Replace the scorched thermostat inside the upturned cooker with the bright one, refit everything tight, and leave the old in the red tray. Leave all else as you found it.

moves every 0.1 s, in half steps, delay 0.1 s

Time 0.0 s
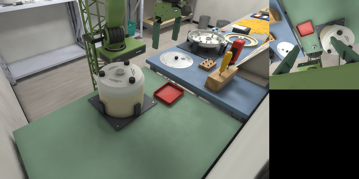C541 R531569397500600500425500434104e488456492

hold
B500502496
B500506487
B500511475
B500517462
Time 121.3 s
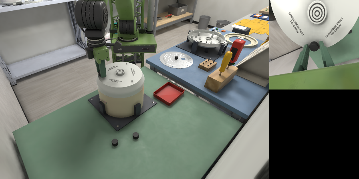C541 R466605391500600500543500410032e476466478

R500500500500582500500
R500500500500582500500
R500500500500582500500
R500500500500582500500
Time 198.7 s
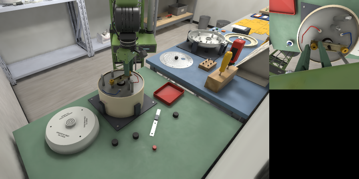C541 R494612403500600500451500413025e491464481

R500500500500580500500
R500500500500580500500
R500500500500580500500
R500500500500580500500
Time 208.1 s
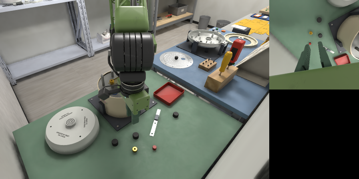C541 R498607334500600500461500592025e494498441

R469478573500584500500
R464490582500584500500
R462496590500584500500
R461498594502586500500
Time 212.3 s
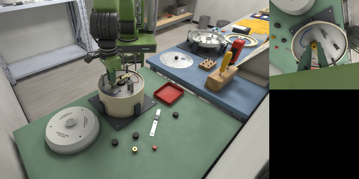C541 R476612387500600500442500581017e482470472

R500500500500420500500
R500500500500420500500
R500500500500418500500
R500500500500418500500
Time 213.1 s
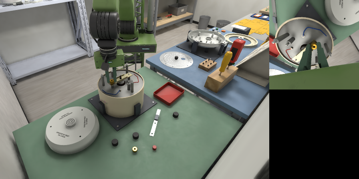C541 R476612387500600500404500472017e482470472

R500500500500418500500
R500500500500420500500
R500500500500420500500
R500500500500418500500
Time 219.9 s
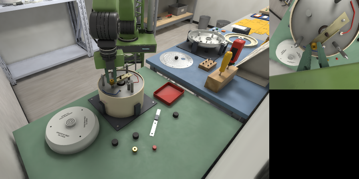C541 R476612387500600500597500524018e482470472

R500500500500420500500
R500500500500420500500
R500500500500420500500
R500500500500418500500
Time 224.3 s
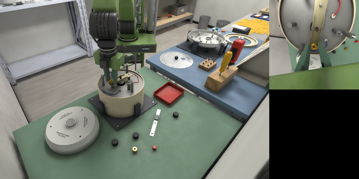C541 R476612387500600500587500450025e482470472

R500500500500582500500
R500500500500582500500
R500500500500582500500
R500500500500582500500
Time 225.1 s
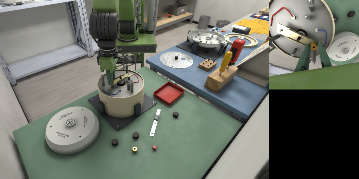C541 R476612387500600500481500402025e482470472

R500500500500582500500
R500500500500582500500
R500500500500582500500
R500500500500582500500
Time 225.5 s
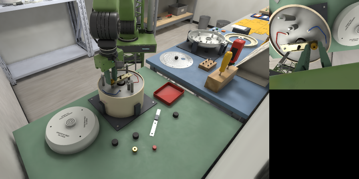C541 R476612387500600500427500432025e482470472

R500500500500582498500
R500500500500582498500
R500500500500582500500
R500500500500582500500
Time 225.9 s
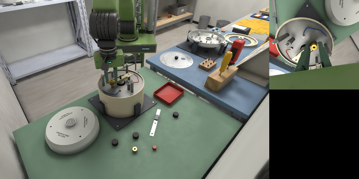C541 R476612387500600500401500487025e482470472

R500500500500582500500
R500500500500582500500
R502500500500582500500
R500500500500582500500
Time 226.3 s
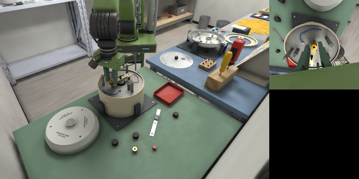C541 R476612387500600500412500548025e482470472

R500500500500582500500
R500500500500582500500
R500500500500582500500
R500500500500582500500
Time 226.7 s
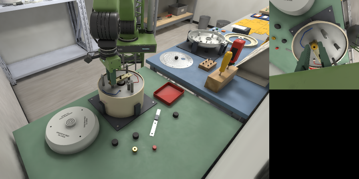C541 R476612387500600500457500590025e482470472

R500500500500582500500
R500500500500582500500
R500500500500582500500
R500500500500582500500
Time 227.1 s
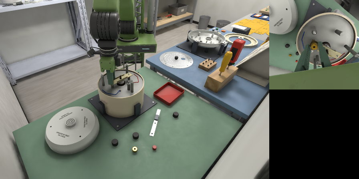C541 R476612387500600500518500598025e482470472

R500500500500582500500
R500500500500582500500
R500500500500582500500
R500500500498582500500
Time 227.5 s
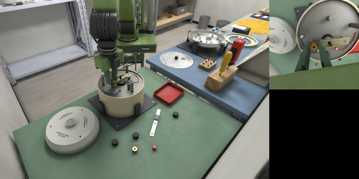C541 R476612387500600500572500569025e482470472

R500500500498582500500
R500500500500560500500
R500500500500528500500
R500500500500506500500
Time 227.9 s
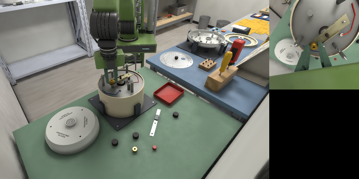C541 R476612387500600500598500521025e482470472

hold
R500500500500500500484
R500500500500500500500
hold
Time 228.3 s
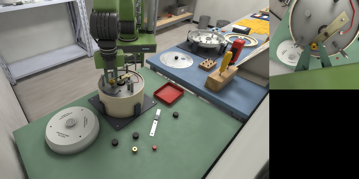C541 R476612387500600500598500517025e482470472

hold
hold
hold
hold
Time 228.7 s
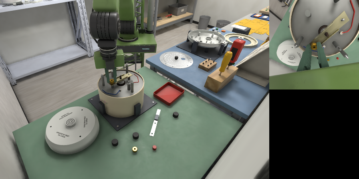C541 R476612387500600500598500518018e482470472

R500500500500478500500
R500500500500444500500
R500500500500424500500
R500500500500420500500
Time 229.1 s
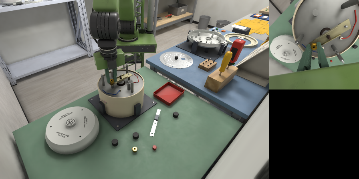C541 R476612387500600500590500544018e482470472

R500500500500420500500
R500500500500420500500
R500500500500418500500
R500500500500418500500
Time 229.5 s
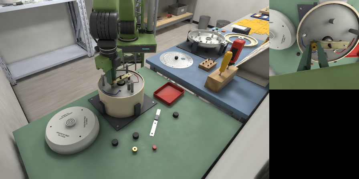C541 R476612387500600500548500587018e482470472

R500500500500420500500
R500500500500420500500
R500500500500418500500
R500500500500418500500
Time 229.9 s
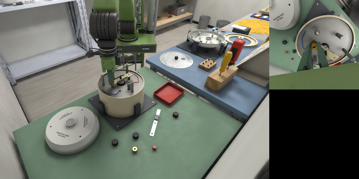C541 R476612387500600500489500599018e482470472

R500500500500418500500
R500500500500418500500
R500500500500420500500
R500500500500420500500
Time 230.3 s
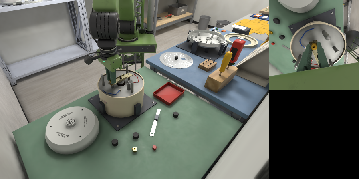C541 R476612387500600500433500574018e482470472

R500500500500418500500
R500500500500418500500
R500500500500420500500
R500500500500420500500
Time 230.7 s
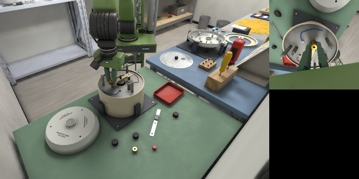C541 R476612387500600500402500522018e482470472

R500500500500418500500
R500500500500418500500
R500500500500418500500
R500500500500418500500
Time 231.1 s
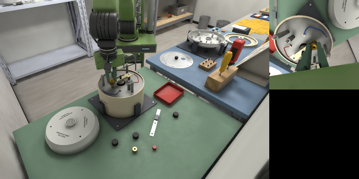C541 R476612387500600500408500461018e482470472

R500500500500420500500
R500500500500420500500
R500500500500418500500
R500500500500418500500
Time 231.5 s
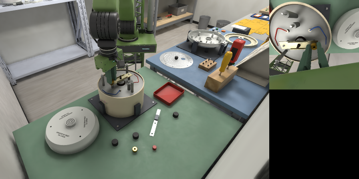C541 R476612387500600500447500415018e482470472

R500500500500420500500
R500500500500420500500
R500500500500418500500
R500500500500418500500
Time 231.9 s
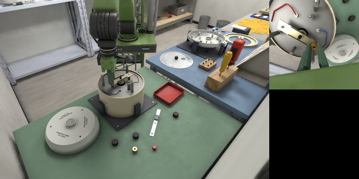C541 R476612387500600500506500400018e482470472

R500500500500418500500
R500500500500420500500
R500500500500420500500
R500500500500418500500
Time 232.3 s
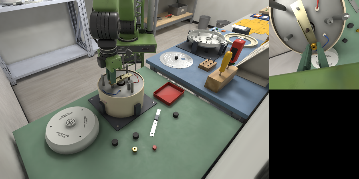C541 R476612387500600500563500422018e482470472

R500500500500418500500
R500500500500426500500
R500500500500456500500
hold
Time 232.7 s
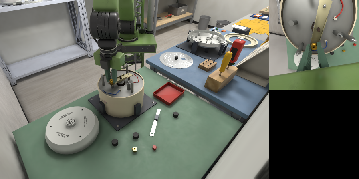C541 R476612387500600500595500468018e482470472

hold
R500500500500502500510
R500500500500512500508
R500500500500526500500
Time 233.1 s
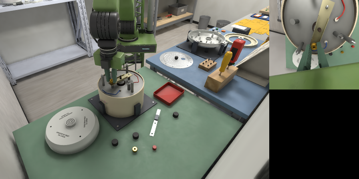C541 R476612387500600500595500468020e482470472

R500502500500550500500
R500502500500572500500
R500500500500580500500
R500500500500582500500
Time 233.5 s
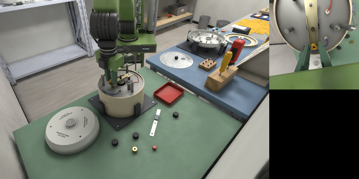C541 R476612387500600500573500432026e482470472

R500500500500582500500
R500500500500582500500
R500500500500582500500
R500500500500582500500
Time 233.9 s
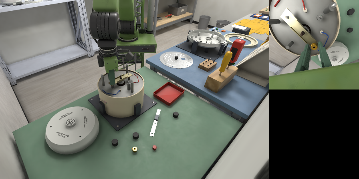C541 R476612387500600500520500402026e482470472

R500500500500582500500
R500500500500582500500
R500500500500582500500
R500500500500582500500
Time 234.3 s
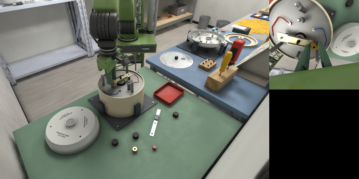C541 R476612387500600500459500409026e482470472

R500500500500582500500
R500500498500582500500
R500500500500582500500
R500500500500582500500
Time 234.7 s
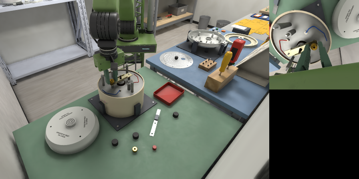C541 R476612387500600500413500450026e482470472

R500500500500582500500
R500500500500582500500
R500500500500582500500
R500500500500582500500
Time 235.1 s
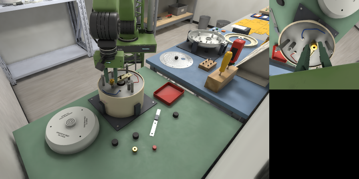C541 R476612387500600500401500511026e482470472

R500500500500582500500
R500500500500582500500
R500500500500582500500
R500500500500582500500
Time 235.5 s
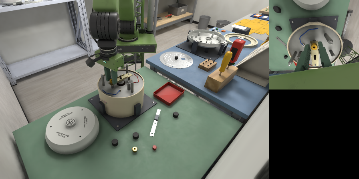C541 R476612387500600500426500567026e482470472

R500500500500582500500
R500500500500582500500
R500500500500582500500
R500500500500582500500
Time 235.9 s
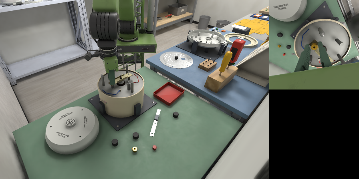C541 R476612387500600500479500598026e482470472

R500500500500582500500
R500500500500582500500
R500500500500582500500
R500500500500582500500
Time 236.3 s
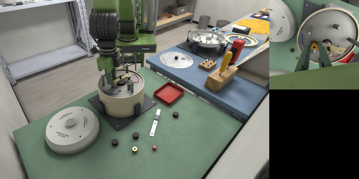C541 R476612387500600500540500592026e482470472

R500500500500582500500
R500500500500582500500
R500500500500582502500
R500500500500582502500
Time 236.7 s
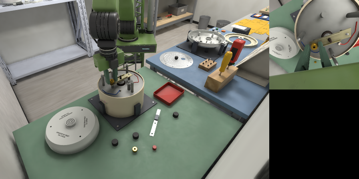C541 R476612387500600500586500551026e482470472

R500500500500560500500
R500500500500526500500
R500500500500506500500
hold
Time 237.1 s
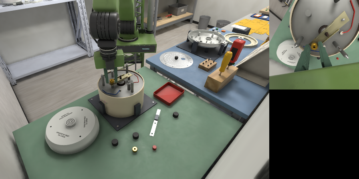C541 R476612387500600500598500518026e482470472

R500500500500500500484
R500500500
hold
hold
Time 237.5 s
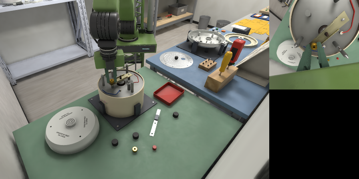C541 R476612387500600500598500518019e482470472

hold
hold
hold
R500500500500478500500
R500500500500444500500
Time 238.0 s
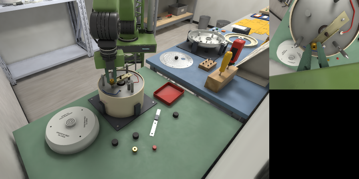C541 R476612387500600500598500518018e482470472

R500500500500424500500
R500500500500420500500
R500500500500420500500
R500500500500420500500
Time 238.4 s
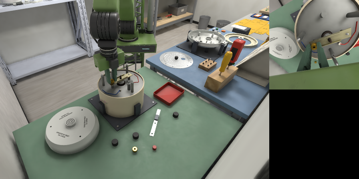C541 R476612387500600500578500563018e482470472

R500500500500418500500
R500500500500418500500
R500500500500418500500
R500500500500420500500
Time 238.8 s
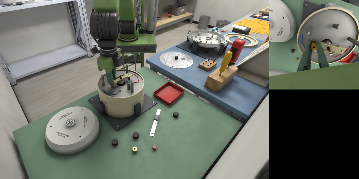C541 R476612387500600500527500596018e482470472

R500500500500420500500
R500500500500418500500
R500500498500418500500
R500500498500420500500
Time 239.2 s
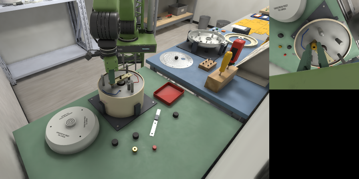C541 R476612387500600500466500594018e482470472

R500500498500420500500
R500500498500418500500
R500500498500418500500
R500500500500418500500
